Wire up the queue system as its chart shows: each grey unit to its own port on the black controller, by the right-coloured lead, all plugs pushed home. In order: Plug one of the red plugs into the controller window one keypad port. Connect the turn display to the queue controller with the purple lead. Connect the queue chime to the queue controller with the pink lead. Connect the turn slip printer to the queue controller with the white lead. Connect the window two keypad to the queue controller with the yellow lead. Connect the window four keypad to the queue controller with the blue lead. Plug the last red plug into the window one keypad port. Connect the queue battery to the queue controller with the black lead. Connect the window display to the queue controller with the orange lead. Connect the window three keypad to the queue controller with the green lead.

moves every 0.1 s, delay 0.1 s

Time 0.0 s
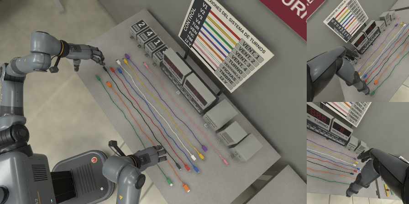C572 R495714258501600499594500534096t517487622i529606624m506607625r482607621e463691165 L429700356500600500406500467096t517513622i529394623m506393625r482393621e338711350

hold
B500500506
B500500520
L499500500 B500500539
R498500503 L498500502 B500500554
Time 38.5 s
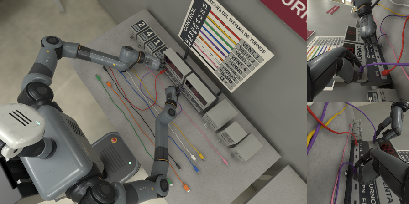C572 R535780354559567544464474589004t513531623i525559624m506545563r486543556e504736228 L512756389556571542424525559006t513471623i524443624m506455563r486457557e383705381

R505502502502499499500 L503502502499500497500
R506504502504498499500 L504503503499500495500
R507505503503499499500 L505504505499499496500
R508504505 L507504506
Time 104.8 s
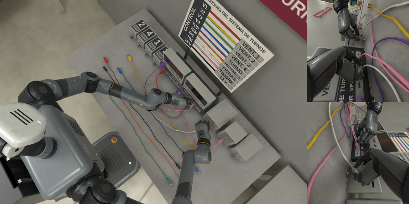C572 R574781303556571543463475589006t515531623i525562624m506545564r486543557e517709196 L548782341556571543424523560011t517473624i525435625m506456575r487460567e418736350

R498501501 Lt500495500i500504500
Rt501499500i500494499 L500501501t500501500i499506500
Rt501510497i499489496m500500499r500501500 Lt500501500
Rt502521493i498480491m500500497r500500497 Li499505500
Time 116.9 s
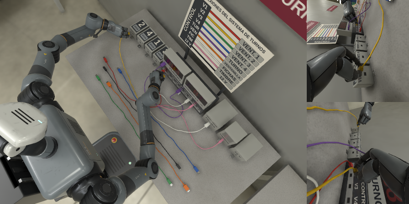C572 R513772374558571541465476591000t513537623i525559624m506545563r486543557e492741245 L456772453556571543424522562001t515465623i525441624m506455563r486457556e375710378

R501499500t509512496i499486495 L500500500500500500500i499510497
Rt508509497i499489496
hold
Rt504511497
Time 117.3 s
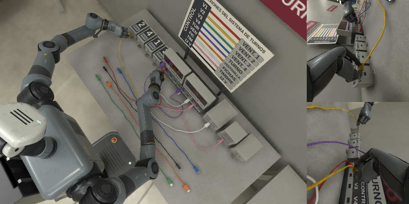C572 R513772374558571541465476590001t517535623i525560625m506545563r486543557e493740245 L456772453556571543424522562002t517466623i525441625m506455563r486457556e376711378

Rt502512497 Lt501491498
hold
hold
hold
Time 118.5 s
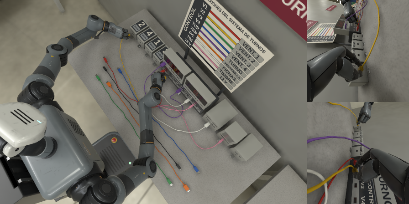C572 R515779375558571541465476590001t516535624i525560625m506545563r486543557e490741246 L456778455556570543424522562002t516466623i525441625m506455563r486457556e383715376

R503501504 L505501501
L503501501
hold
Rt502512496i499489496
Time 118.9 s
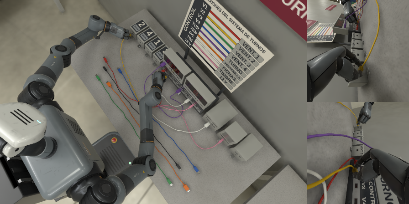C572 R516780376558571541465476590001t516535624i525560625m506545563r486543557e490741248 L457779455556571543424522562002t516466623i525441625m506455563r486457556e387716376

hold
hold
hold
R501501501499498499500 L500505499497500499500
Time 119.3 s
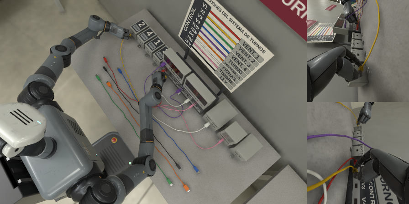C572 R516779376558571541465476590001t515535623i525560625m506545563r486543557e490741248 L457779455556571543424522562002t516466623i525441625m506455563r486457556e387716376

R502501501498497498500 L502503500497501498500
R502501502499498499500 L506499501499501498500t501490497i499510496e521504496
R502501502 L505498501t502487496i499513495r500501501e502496502
R501500502 L501501501t501490497i499510496e497495503
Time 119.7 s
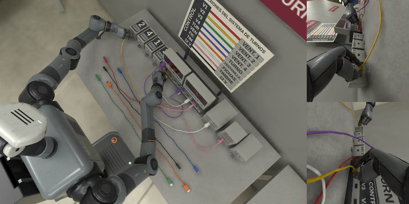C572 R517780377558570542462478590001t515535623i525560625m506545563r486543557e492740249 L458779455558570541425525562001t515466623i525441624m506455563r486457556e396719374

R501499502 L501500501t502491497i500509497e499494503
R503500502 L505501499499500500500e501493504
R504500502 L505501501e504490505
R505500503t502513496i499488495 L505502502t502488497i499511496e508487506
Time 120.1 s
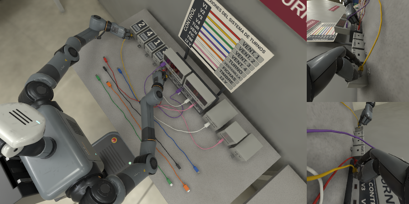C572 R517780378557570542462478590001t516535623i525560625m506545563r486543557e492739250 L459779455558570540426526561002t515466623i525441624m506455563r486457557e395716376

R505501503t502515495i499486494 L504502503t502486495i499514494e512484505
R505502503500501500500t503518494i499484494 L502500505501499501500t502484494i499516493e511486505
Rt503520493i499482493 Lt502481493i499518492e506492502
Rt503522491i498480491 L502501502500499500500t503479493i498519491
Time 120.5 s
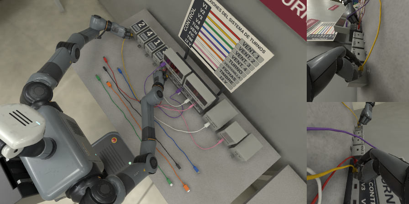C572 R518780378558570542462478590001t515535623i525559624m506545563r486543557e492739251 L460779457558570541425526561001t514465622i525442624m506455563r486457557e399710378

Rt504525490i498478489 Lt504478492i498520490
Ri498478490
R504501502501499499500
R506502502502498498500
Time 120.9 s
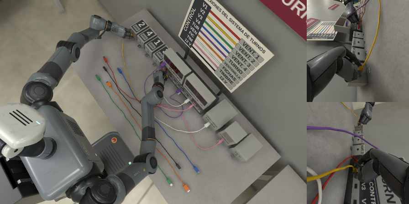C572 R518780378558570542462477590000t514535623i525558624m506545563r486543557e492739251 L460780457558570541425526560000t513465622i524442624m506455563r486457557e400709379

R506503502502498498500
R506503502
hold
hold
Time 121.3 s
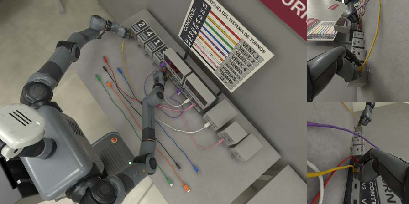C572 R518780378558568545460476588000t514536623i525558624m506545563r486543557e491740250 L460779457558570542425526560000t513465622i524443624m506455563r486457557e400709379

R504503500503501501500 L501502500497498498500t506478492
R503504498504501502500 L499503500495496497500e494501500
R503503500501501500500 L498505500498496500500e489491505
R503502501498501498500 L502502499502499502500e487485507
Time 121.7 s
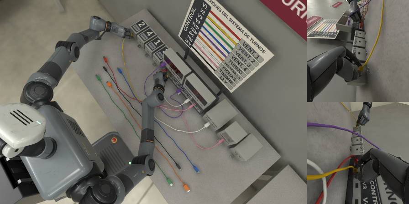C572 R518781378557568547461472588000t513536623i525559624m506545563r486543557e489741249 L459780457558571541423530556000t512465622i524442624m506455563r486457557e399709379

R504502502499501499500 L505499499501501500500t507481493i498518492e494501500
R504503502502500501500 L504500500498500498500t508479492i499520491e501518494
R504503503500500500500 L503503500499500500500e500506497
R504503503497501498500 L504502500502500502500e496489505
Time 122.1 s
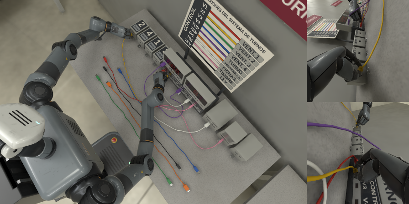C572 R518781378558567547461472588000t513536623i525558624m506545563r486543557e488742249 L459780457557570542423530556000t513465622i524442624m506455563r486457557e396709379

R505503503499501499500 L504502502501500501500e501501499
R506503502501500501500 L504502503498500499500e509521489
R506504503 L504502502e506517492
L505501501500500500500e500502499
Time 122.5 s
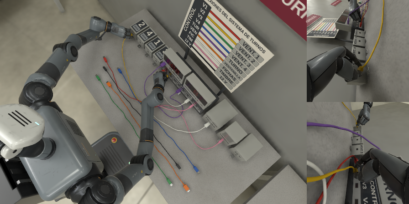C572 R519781378558567546462473588000t514536623i525558624m506545563r486543557e488742250 L460780457557571542422530556000t514465623i524442624m506455563r486457557e396711378

R506502504 Le500501500
R506501504499499499500t507524491 L504500502501501500500
L504500502500502500500
hold
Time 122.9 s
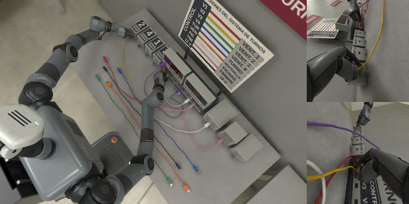C572 R519781378558567546461473588000t514535623i525558624m506545563r486543557e488741250 L460780457557570542423529557000t514465623i524442624m506455563r486457557e396712378

hold
L504501501
hold
hold
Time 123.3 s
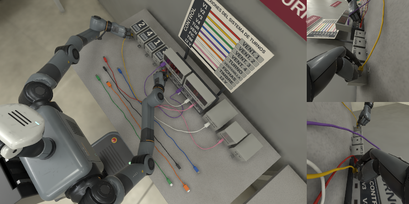C572 R519781378558567546460473588000t515535623i525558624m506545563r486543557e489741250 L460779457557571542423529557000t514465623i524442624m506455563r486457557e397714377

L499501499498500499500e494494504
L496500498496500499500e489488506
L496501498499500501500e486482509
L500500499502500502500e487480509
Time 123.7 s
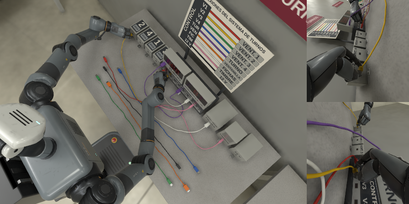C572 R519781378558567546460473588000t515535623i525558624m506545563r486543557e489741250 L459779456558571540423531556000t514465623i525442624m506455563r486457557e395711378

L503499500500500500500t506485495i499514494e497495502
L504501501497500498500t506487496i499512495r500499499
L503503501499499500500t505491497i499508497
R506502502 L503502501502499502500t505490497i499510497
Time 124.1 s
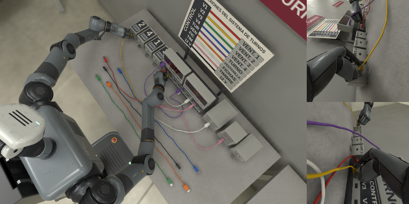C572 R519781378558567546460473588000t515535623i525558624m506545563r486543557e489741250 L459779456558571540423531555001t515465623i525441624m506455563r486457556e394710379

L503500502501500501500t504487496i499513495
L502501503498500499500t503489497i499511496
L503501503t503487496i499513495
L504501502500500500500t504485495i499515494
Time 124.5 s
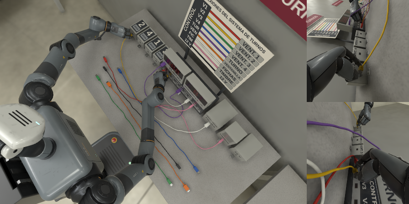C572 R519781378558567546460473588000t515535623i525558624m506545563r486543557e489741250 L459779456557572540422531555001t516466623i525441624m506455563r486457556e393709379

L503501502t504482494i499517493
L502500502501501500500t504480493i499519492
Lt504478491i498521490
L503501502500501500500
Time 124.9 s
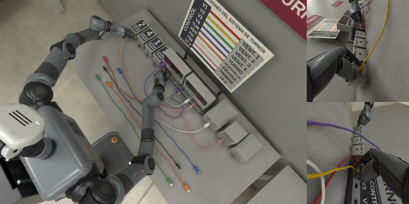C572 R519781378558567546460473588000t515535623i525558624m506545563r486543557e489741250 L459779456557571541423530556000t515465623i525441624m506455563r486457556e394710379

hold
hold
hold
hold
R506501503 L502500501e495493505
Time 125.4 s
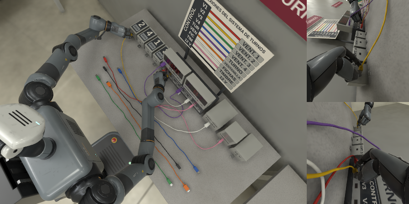C572 R519781378558567546460473588000t515535623i525558624m506545563r486543557e489741250 L459779456558571540423530557000t514465622i525442624m506455563r486457556e395712378

Re506503501 Le490488509
Re510507499 Le489489510
Re511509499 Le489492509
Re511510499 Le489495507
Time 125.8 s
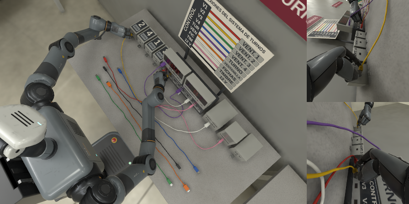C572 R519780378558567546460473588000t515535623i525558624m506545563r486543557e491743249 L459779456558571540423530557000t514465622i525442624m506455563r486457556e392708381

Re511510499 Le490497505
Re510509500 Le492499504
R506502503e508507501 L502501502e495501502
Re505504501 Le497502501
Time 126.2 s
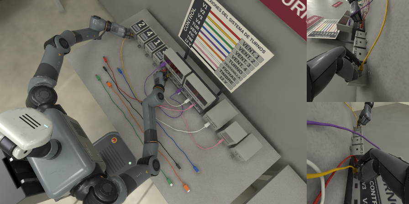C572 R519780378558567546460473588000t515535623i525558624m506545563r486543557e496748248 L460779456557571540423530556000t514465622i525442624m506455563r486457556e387707383

hold
hold
hold
hold
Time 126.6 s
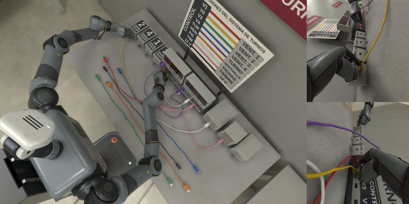C572 R519780378558567546460473588000t515535623i525558624m506545563r486543557e497749248 L460779456558571540423530556000t514465622i525442624m506455563r486457556e386707384

L502503502
L502504502501501500500
L503504503
L504504504
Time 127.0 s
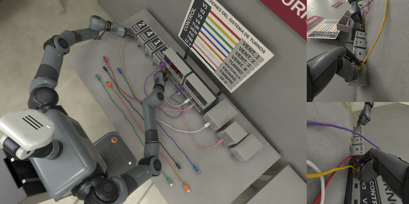C572 R518780378558567546460473588000t515535623i525558624m506545563r486543557e497749248 L459779456558571540424530557000t514465622i525442624m506455563r486457556e386708383

hold
hold
hold
R507502503499502502500 L502504505499502498500
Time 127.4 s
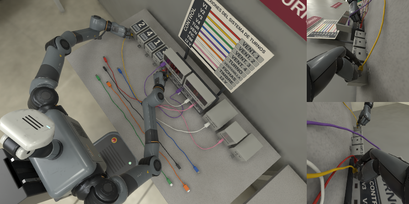C572 R518780378558567546460473588000t515535623i525558624m506545563r486543557e497749248 L460779457558571540424530557000t514464622i525442624m506455563r486457556e388709383

R508502504499504503500 L503504506499503496500
R509503505 L506504506
R510504505500502501500 L507506506
R509504505 L504510505498498500500e516517493
